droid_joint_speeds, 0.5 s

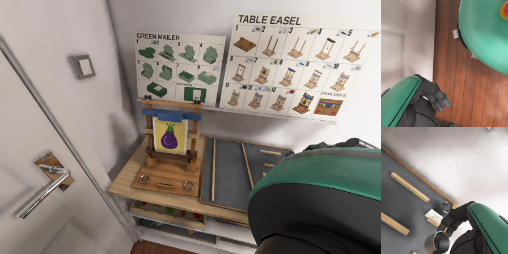R joints -32 40 79 71 58 -66 -25, 93 -807 877, -1 0 -100, 69 -72 -1, 29, tips 15 25 124, 24 69 125, 6 69 125, -10 43 56, -22 42 51. L joints -13 11 2 37 0 -26 -1, 4 360 399, -68 16 -72, -73 -9 67, 25, tips 15 -27 124, 21 -67 126, 4 -66 125, -12 -68 122, -27 -70 109. Torso joints 287. Base. Head -36 31. Camera 108 -53 1360, 65 -50 -57, -58 -81 5

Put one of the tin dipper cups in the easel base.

[0.34, 0.47, -0.33, -0.76, 0.04, 0.22, -0.17, 0.85, 0.000, 0.000, 0.000, 0.000, 0.000, 0.000, 0.000, 0.000, 0.000, 0.000, 0.000, 0.000, 0.000, 0.000, 0.000, 0.00, 0.00, 0.00, 0.00, 0.00, 0.00, 0.00, 0.74, 0.000, 0.000, 0.000, 0.000, 0.000, 0.000, 0.000, 0.000, 0.000, 0.000, 0.000, 0.000, 0.000, 0.000, 0.000, 0.000, 0.000, 0.000, 0.000, 0.00, 0.00]
